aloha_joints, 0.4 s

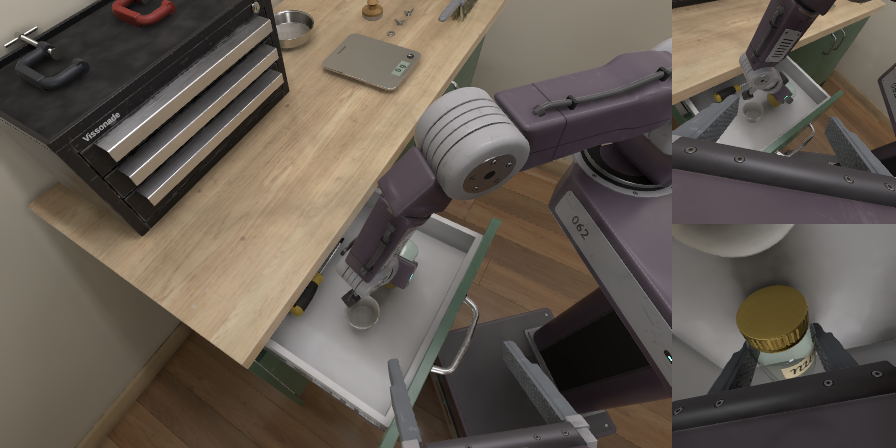R joints -5 78 82 -27 51 164, 360 -253 787, -40 -40 -83, 71 -71 0, 65. L joints 7 31 104 54 72 49, 413 28 1114, -9 -78 -62, -100 9 3, 110. Torso joints 736. Camera 523 79 1517, -6 -53 -85, -97 21 -6
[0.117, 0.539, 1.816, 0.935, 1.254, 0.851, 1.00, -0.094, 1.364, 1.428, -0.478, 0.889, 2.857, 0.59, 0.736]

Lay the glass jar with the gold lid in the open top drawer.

[0.117, 0.539, 1.815, 0.935, 1.254, 0.851, 1.00, -0.096, 1.363, 1.429, -0.477, 0.891, 2.857, 0.82, 0.736]
